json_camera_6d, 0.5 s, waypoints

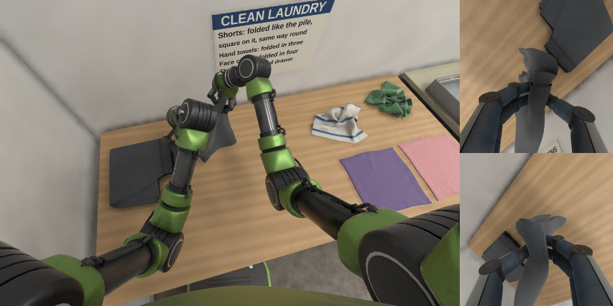R -36 -174 822, -19 42 89, 90 44 -2, 6, tips 0 -9 142, 12 13 145, -12 14 146. L -152 -54 753, -8 35 93, -79 -60 16, 7, tips 0 10 142, 12 -13 145, -12 -14 145. Base. Head -5 60. Camera 1705, 0 -50 -87
{"right": {"position": [-0.036, -0.174, 0.822], "rotation": [0.397, -0.794, 0.460, 0.898, 0.440, -0.017], "gripper": 0.006, "thumb": [0.000, -0.009, 0.142], "index": [0.012, 0.013, 0.145], "middle": [-0.012, 0.014, 0.146]}, "left": {"position": [-0.152, -0.054, 0.753], "rotation": [-0.612, 0.721, -0.325, -0.786, -0.598, 0.155], "gripper": 0.007, "thumb": [0.000, 0.010, 0.142], "index": [0.012, -0.013, 0.145], "middle": [-0.012, -0.014, 0.145]}, "base": [0.000, 0.000, 0.000], "head": [-0.086, 1.047]}

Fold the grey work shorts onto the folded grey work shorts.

{"right": {"position": [-0.078, -0.232, 0.854], "rotation": [0.283, -0.833, 0.475, 0.932, 0.356, 0.068], "gripper": 0.000, "thumb": [0.000, 0.007, 0.134], "index": [0.012, -0.003, 0.139], "middle": [-0.012, -0.003, 0.139]}, "left": {"position": [-0.171, -0.096, 0.777], "rotation": [-0.506, 0.794, -0.337, -0.857, -0.506, 0.096], "gripper": 0.000, "thumb": [0.000, -0.005, 0.134], "index": [0.012, 0.001, 0.139], "middle": [-0.012, 0.000, 0.139]}, "base": [0.000, 0.000, 0.000], "head": [-0.084, 1.047]}
